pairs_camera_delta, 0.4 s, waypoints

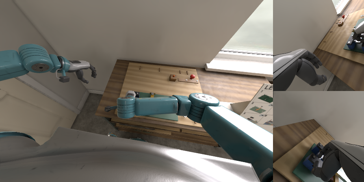R -38 74 557, 0 54 84, 15 -83 53, 5, tips 18 33 106, 18 62 108, 6 44 74. L -257 -70 504, 0 53 85, -49 74 -46, 33, tips 15 -23 124, 23 -70 126, 7 -71 126. Base. Camera 588, 0 -53 -84

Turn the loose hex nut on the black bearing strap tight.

R: position x=-25 y=-7 z=+4 rotation rx=+0.2 ry=+0.6 rz=+0.4 grip=+1 thumb thumb_x=+0 thumb_y=+0 thumb_z=+1 index index_x=+0 index_y=+0 index_z=+0 middle middle_x=+0 middle_y=-1 middle_z=+0 | L: position x=+0 y=+0 z=+1 grip=-1 thumb thumb_x=+0 thumb_y=+0 thumb_z=+0 index index_x=+1 index_y=+0 index_z=+0 middle middle_x=+0 middle_y=+0 middle_z=+0 | base forward=+0 left=+0 turn_left=+0.0
